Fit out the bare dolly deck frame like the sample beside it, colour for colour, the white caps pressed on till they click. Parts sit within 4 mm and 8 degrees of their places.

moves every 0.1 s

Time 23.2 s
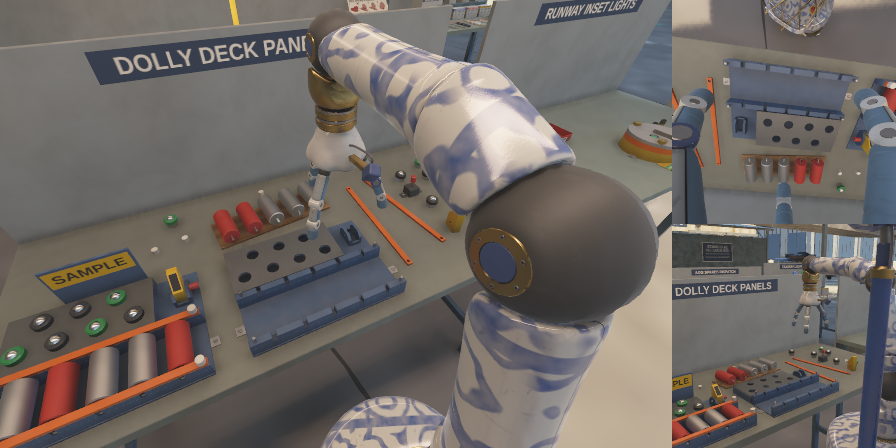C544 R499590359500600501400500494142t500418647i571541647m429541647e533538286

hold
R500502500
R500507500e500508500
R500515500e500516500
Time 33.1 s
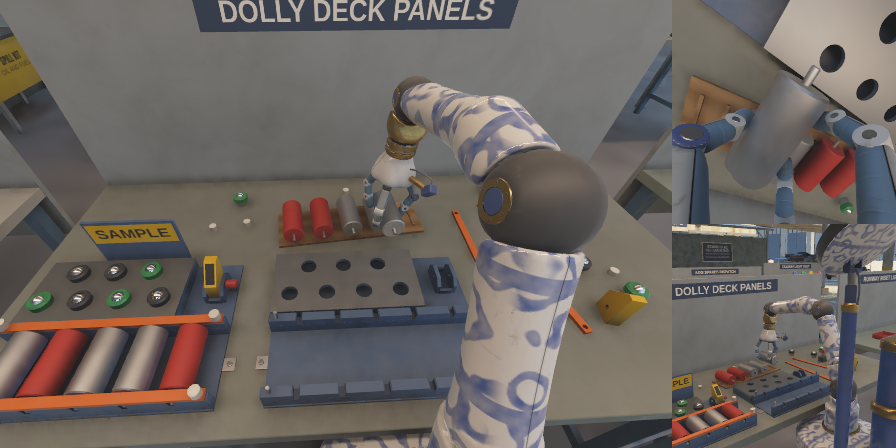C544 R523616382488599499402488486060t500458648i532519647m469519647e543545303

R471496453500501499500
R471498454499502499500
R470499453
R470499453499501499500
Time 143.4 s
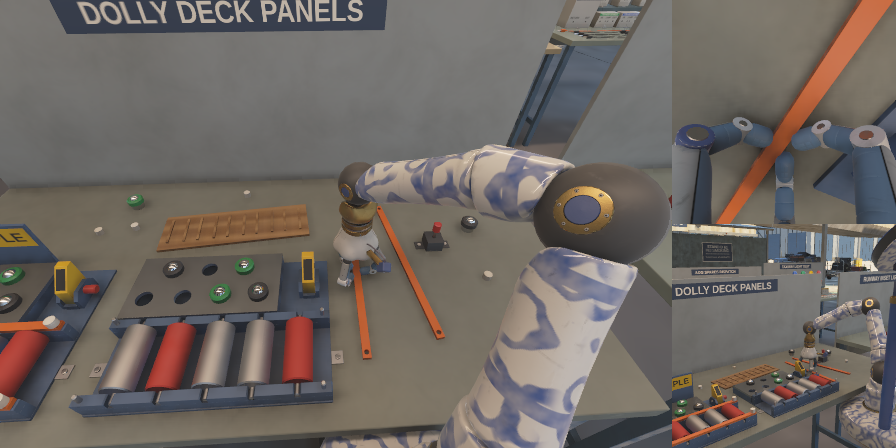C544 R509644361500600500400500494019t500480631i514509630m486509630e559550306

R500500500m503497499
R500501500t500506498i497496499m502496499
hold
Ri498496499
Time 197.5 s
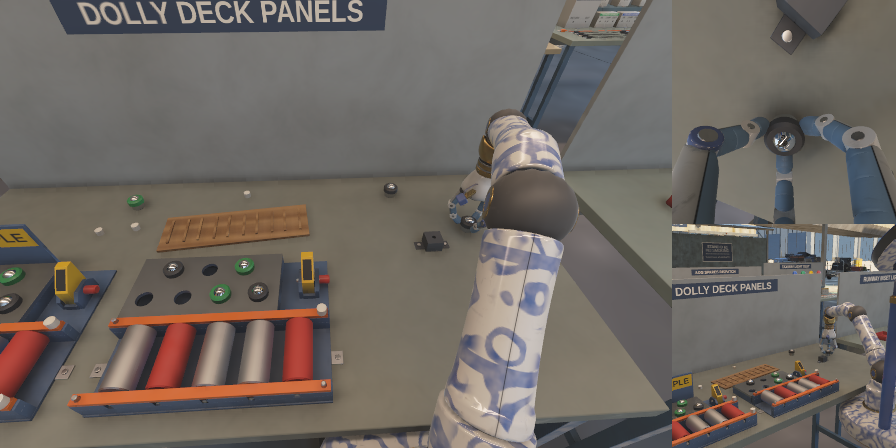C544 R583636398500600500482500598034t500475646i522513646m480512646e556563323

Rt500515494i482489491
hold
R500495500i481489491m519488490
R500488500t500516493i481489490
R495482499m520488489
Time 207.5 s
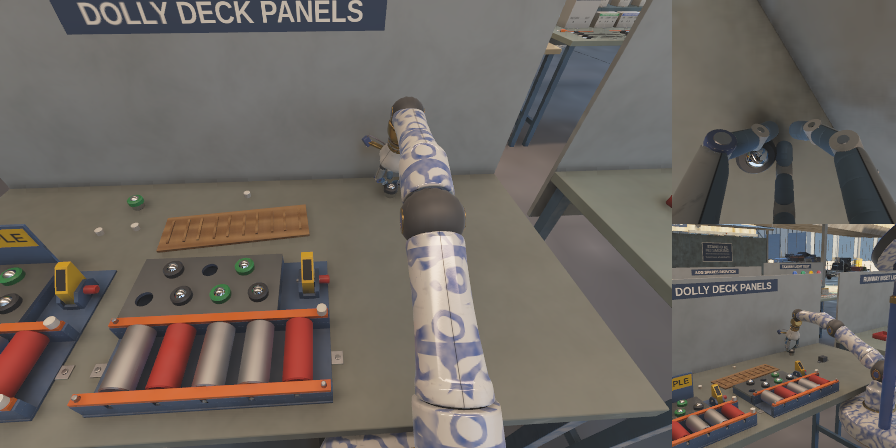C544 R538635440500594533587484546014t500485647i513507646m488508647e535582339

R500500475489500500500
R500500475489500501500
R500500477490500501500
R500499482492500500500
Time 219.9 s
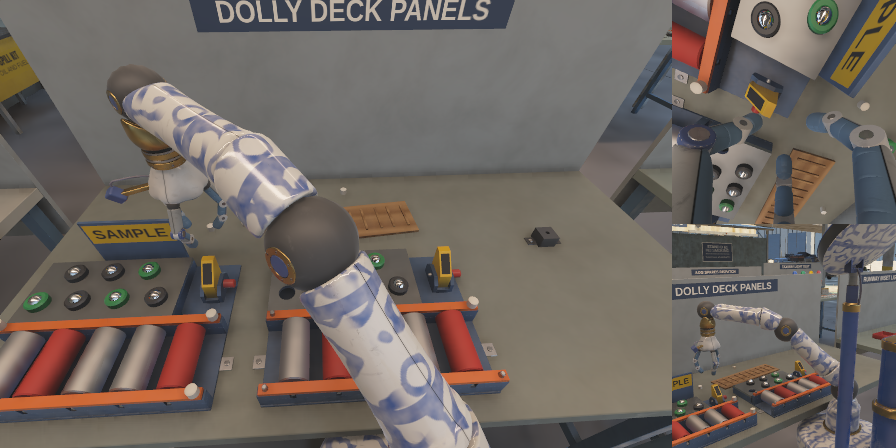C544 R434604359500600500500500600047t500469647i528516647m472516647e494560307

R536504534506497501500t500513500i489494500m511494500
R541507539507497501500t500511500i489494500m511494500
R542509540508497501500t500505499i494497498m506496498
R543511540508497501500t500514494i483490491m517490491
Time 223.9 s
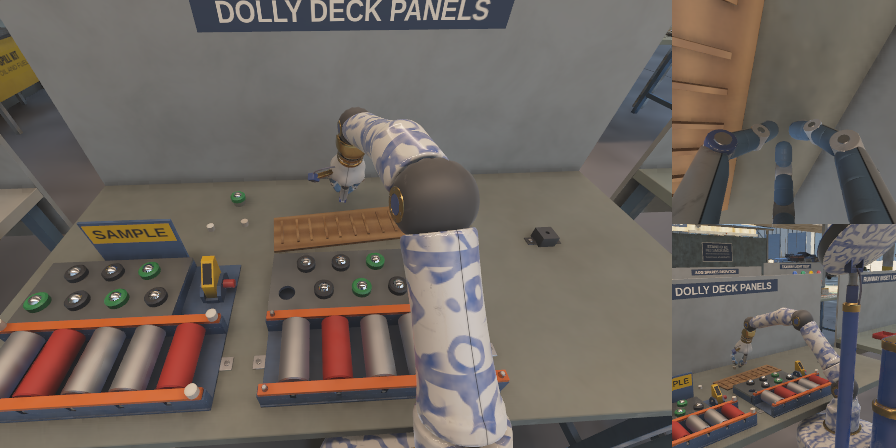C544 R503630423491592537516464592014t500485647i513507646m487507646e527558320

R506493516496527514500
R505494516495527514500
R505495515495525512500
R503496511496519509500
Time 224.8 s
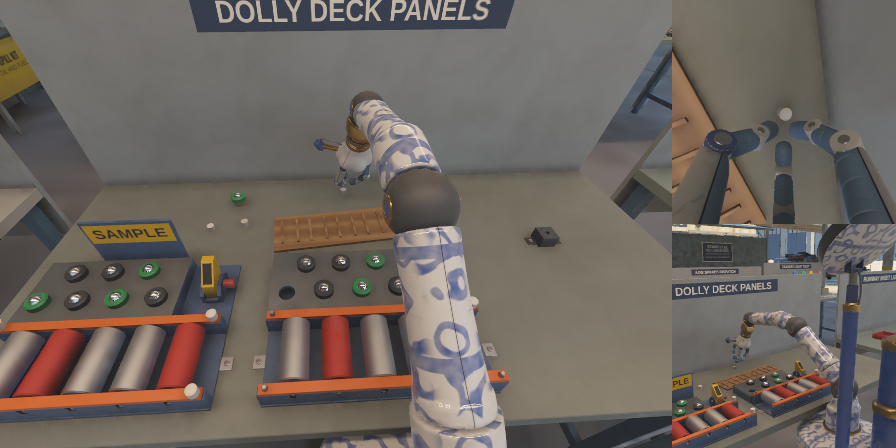C544 R506627430486593534562482576014t500485647i513507646m487507646e526567329

R497502507
R493505516501499500500
R491509522502499500500
R491510522
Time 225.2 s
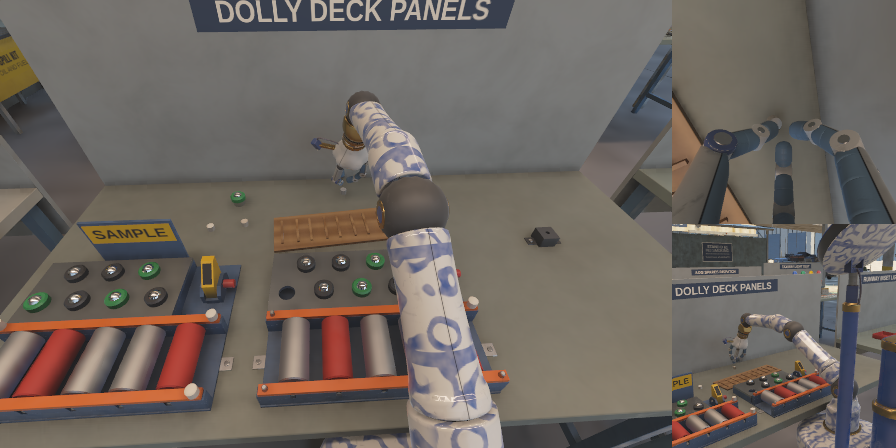C544 R503629436486593535561481577014t500485647i513507646m487507646e525574334

R494514516
R498518507500500500500
R501517499498500500500
R503514493496500499500
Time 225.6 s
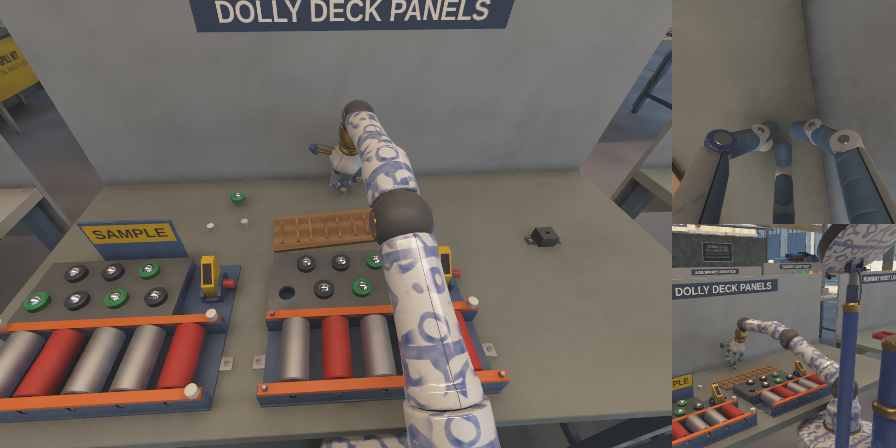C544 R502636440486593534561481577014t500485647i513507646m487507646e524583339

R506508487494500497500
R508501480492500496500
R509499478490500496500
R509500479490500496500
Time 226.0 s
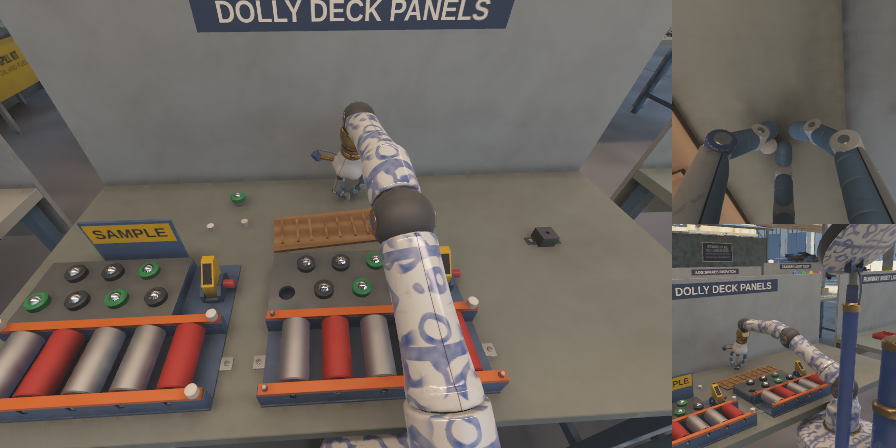C544 R505638432490597523561487578014t500485647i513507646m487507646e524581338

R508501481491500497500
R506500483492500497500
R504499490
hold
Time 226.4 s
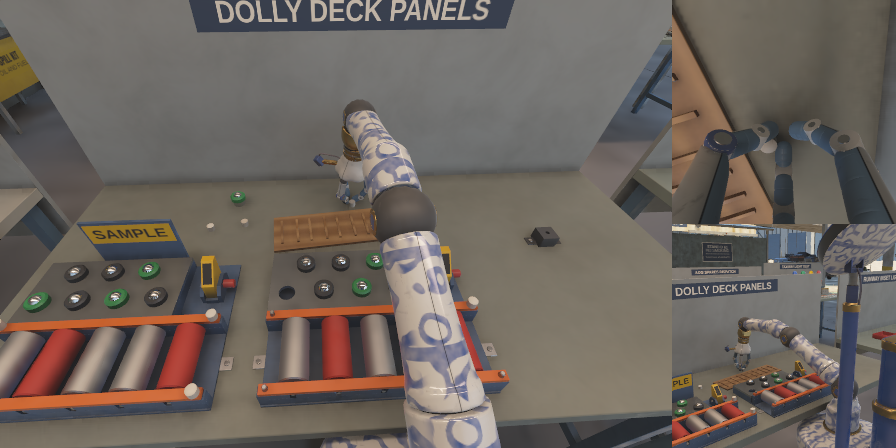C544 R508638425495599513560493580014t500485647i513507646m487507646e524580337

hold
hold
R499500501t500497500i503502501m497502501
R499500502t500492500i507505501m493505501
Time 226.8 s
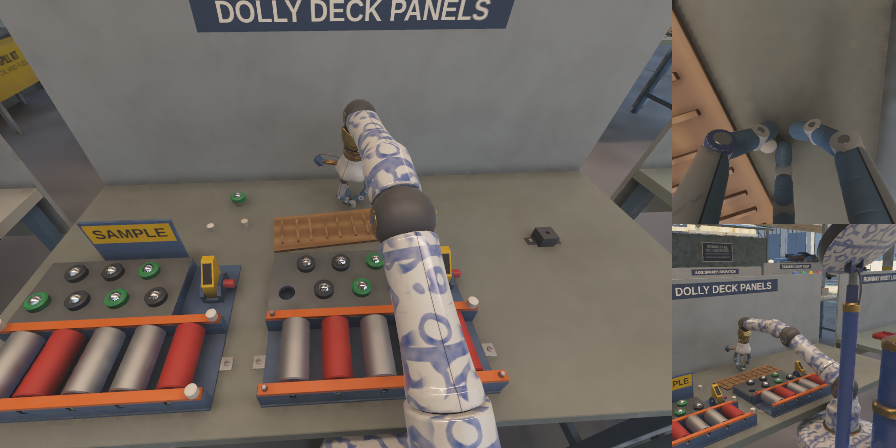C544 R508638425495599513560493580015t500484647i514508646m486507646e524580337

Rt500492499i507504500m493505500
R500500499499500500500t500495500i505503500m495503500
R502499494497500499500t500498500
R504500490495500498500
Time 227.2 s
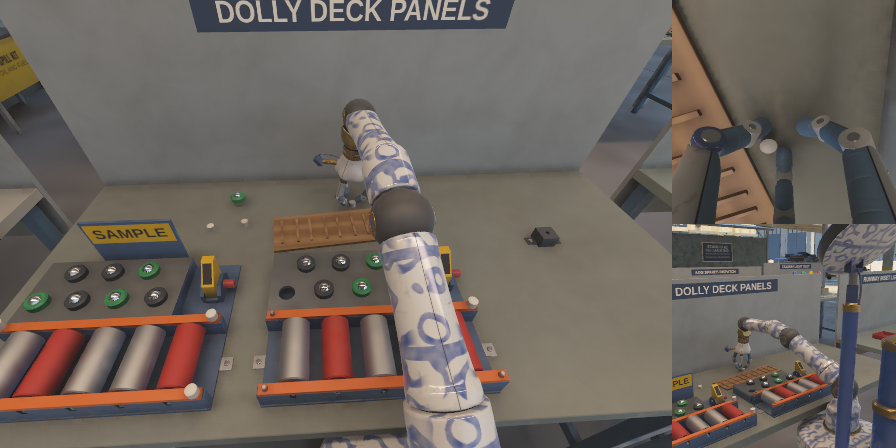C544 R508638425495599511560494580031t500476647i520512647m480512647e524581338

R504500490495500498500
R504500492495500498500
hold
hold
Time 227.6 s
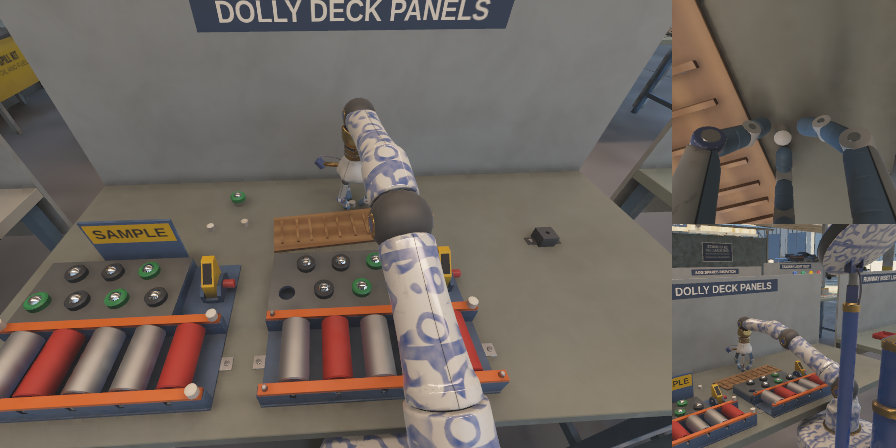C544 R509638421498600505560497580031t500476647i520512647m480512647e523582338

R500499499
hold
hold
Rt500503500i498499500m503498500
Rt500505500i496497500m505497500
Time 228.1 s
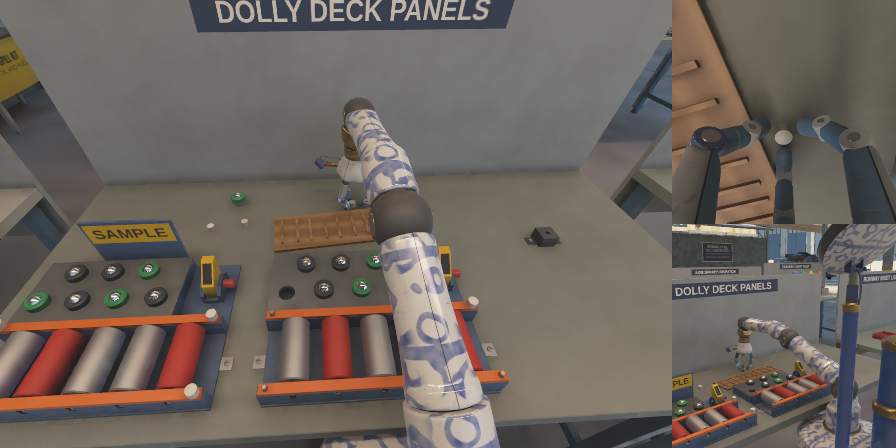C544 R509638421498600505560497580030t500477647i520512647m480512647e523582338

R500500500t500505500
R500501500t500505500i496497500m505497500
Rt500505500i495498500m505497500
Rt500505500i495498500m505497500
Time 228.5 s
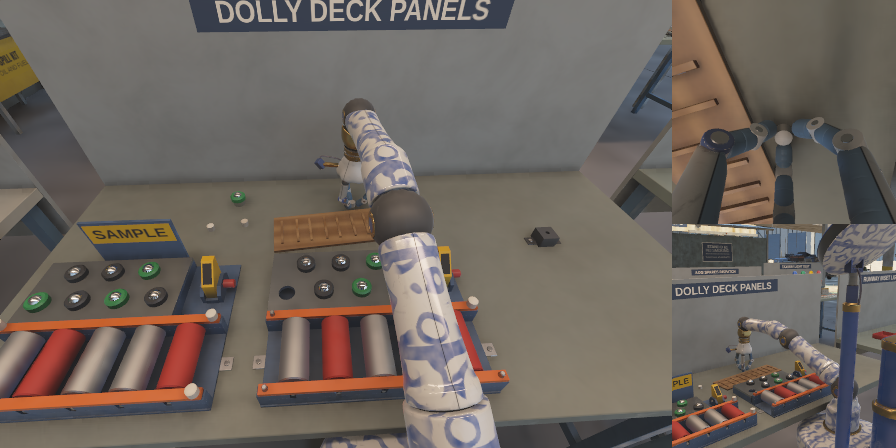C544 R509638421498600505560497580019t500483647i516509647m485508647e523582338

Rt500505500i495498500m505497500
Rt500503499i497498498m504498498
Rt500506496i492495495m509495494
Rt500510494i487492492m514492491
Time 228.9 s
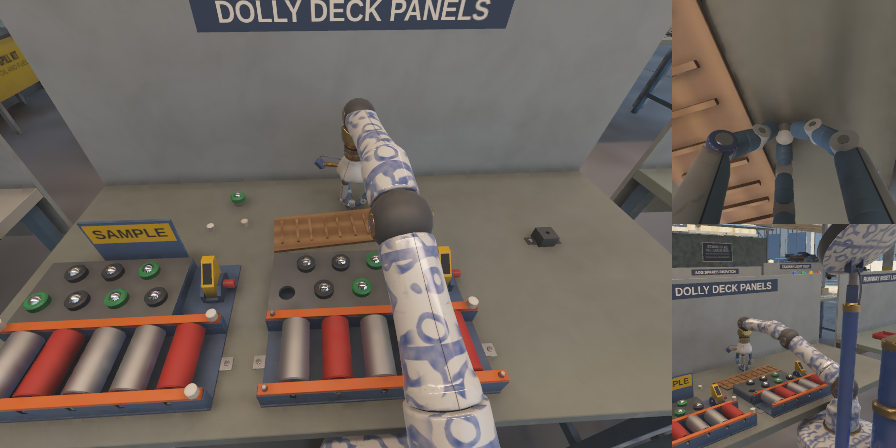C544 R509638421498600505560497580014t500485647i514508647m488507647e523582338

Rt500511494i486492492m514492491
hold
R500498500t500510495m513492492
R500492500
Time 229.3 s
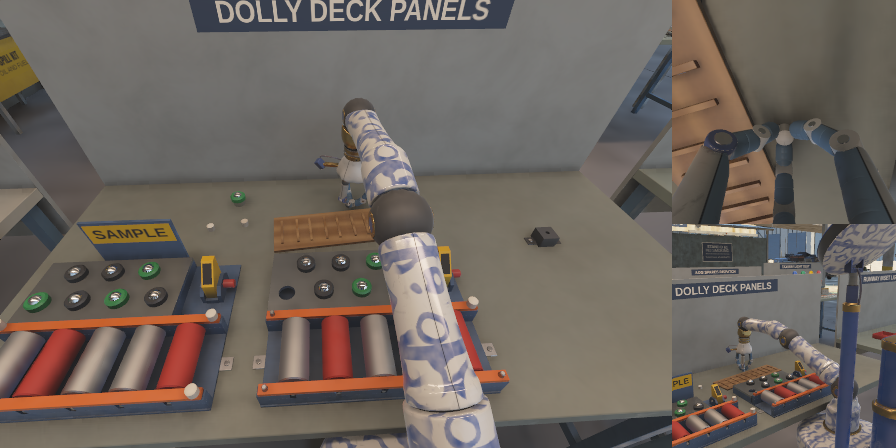C544 R509638421498600505560497580012t500486646i513507646m488507646e523582338

R500486499
R498482491500498500500
R494479481499494500500
R488479464499489499500
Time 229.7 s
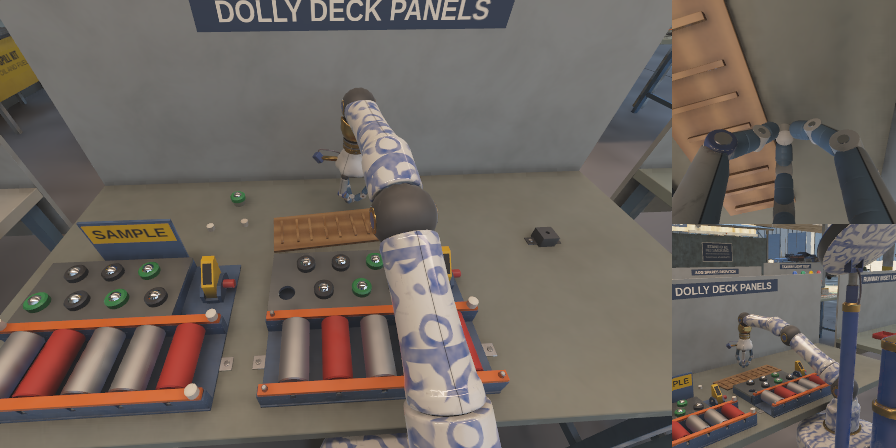C544 R509632419498600505558497581012t500486646i513507646m488507646e523576335

R484482450499484499500
R483484441499481500500
R482487440499481500500
R482488440499481500500
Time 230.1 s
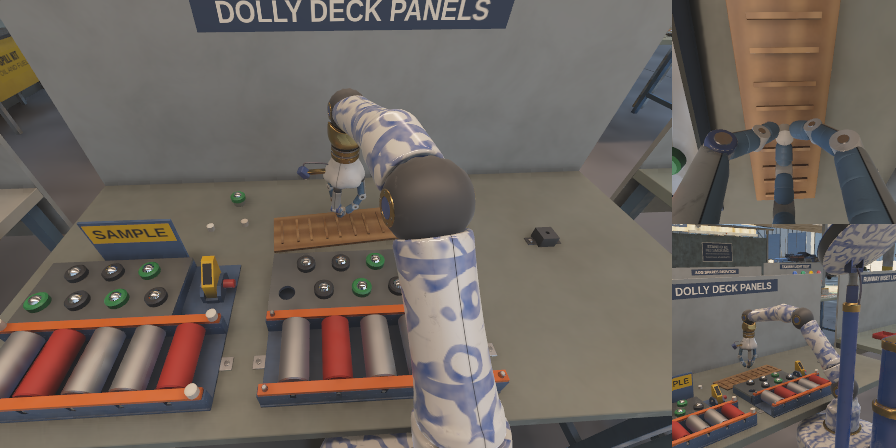C544 R502625397498600504537497593012t500486646i513507646m488507646e523552314

R481489439499481500500
R482491440498481500500
R482492440498480500500
R482493440498480500500
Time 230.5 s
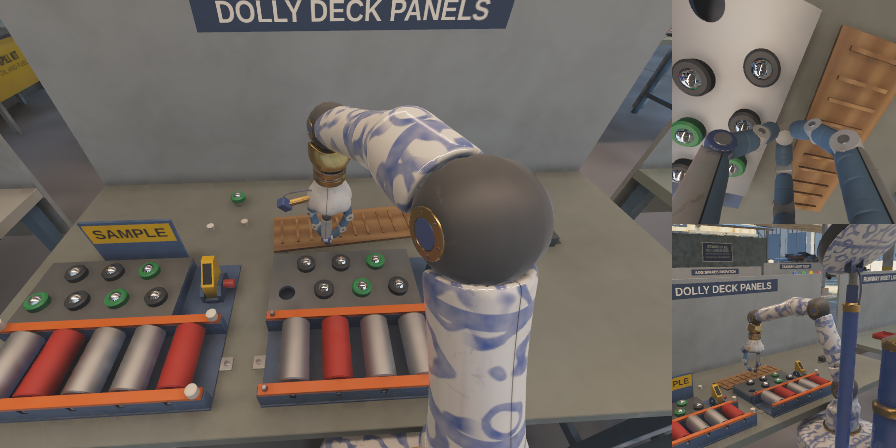C544 R494620367497600503505497600012t500486646i513507646m488507646e526541292

R481494440499481500500
R481495440499481500500
R481496440498481500500
R481496440498481500500
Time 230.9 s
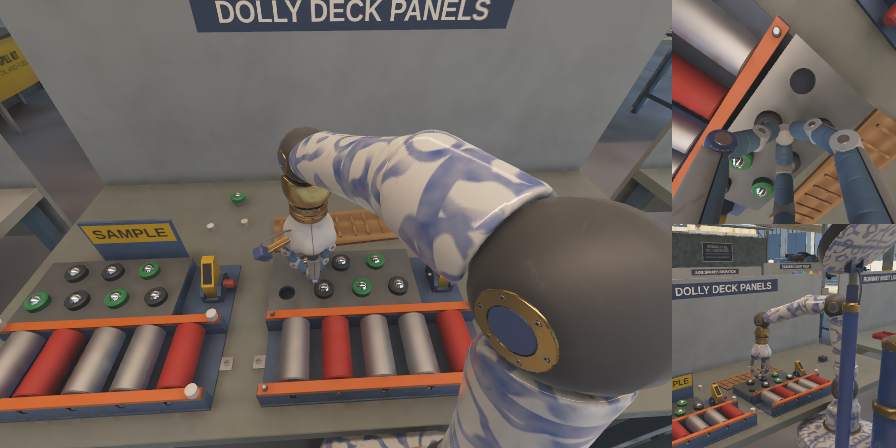C544 R486618341496600502476497597012t500486646i513507646m488507646e530536274

R481497441498481501500
R481498441499481501500
R481500441499481500500
R481501441498481500500
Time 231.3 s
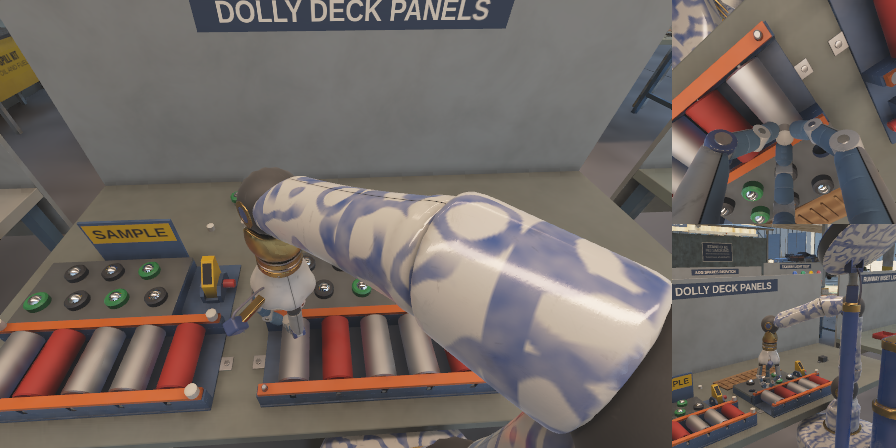C544 R478618315496600501450497586012t500486646i513507646m488507646e535535258

R482501444498482501500i486494492m513492493
R486501458499486501500
R491501474499491501500
R495501488
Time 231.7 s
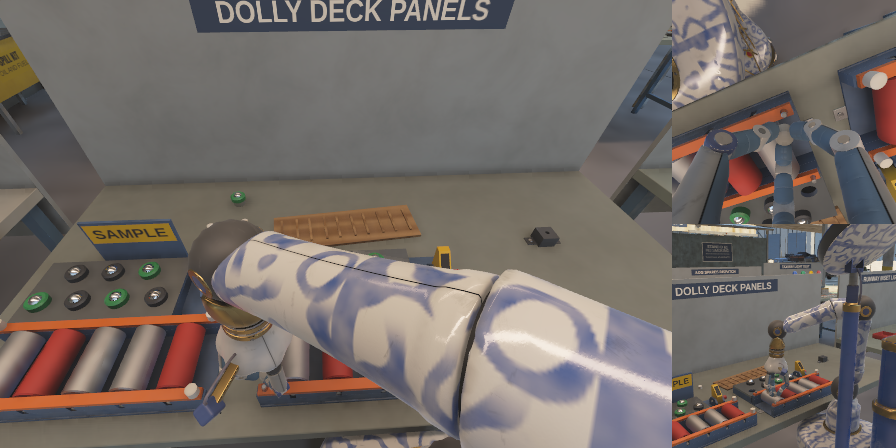C544 R473619297495600500433497574012t500486646i513508646m488507647e539536251

R498501496
hold
hold
R500500500
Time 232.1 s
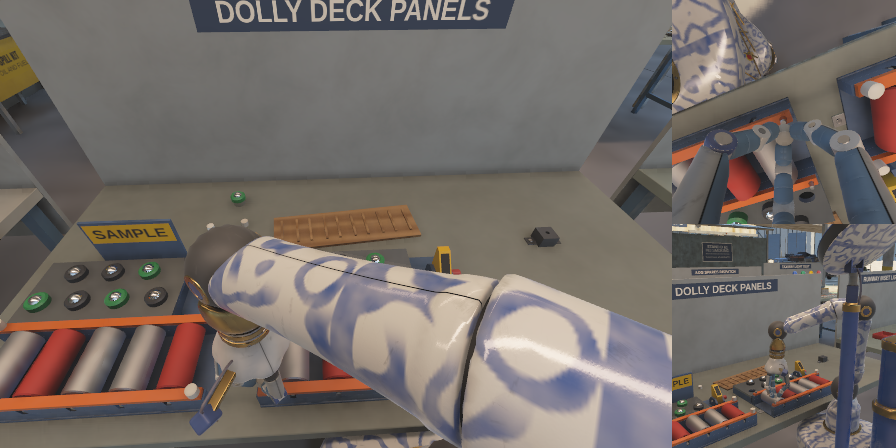C544 R472619296495600499432497574012t500486646i512508646m487506647e539536251

Ri488493493m515493491
R500501500
R499505499501500499500
R499510498502499498500
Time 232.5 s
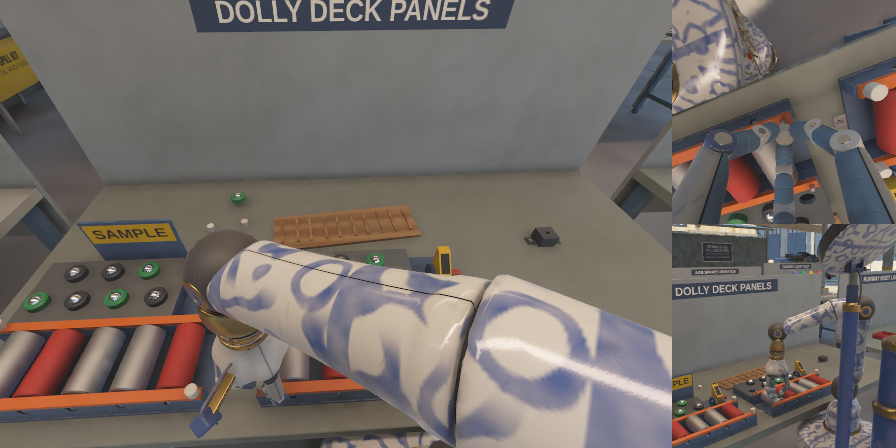C544 R472620295495600500432497574012t500486646i513507646m488507646e539536252

R499511499
R500509500
hold
R500501500
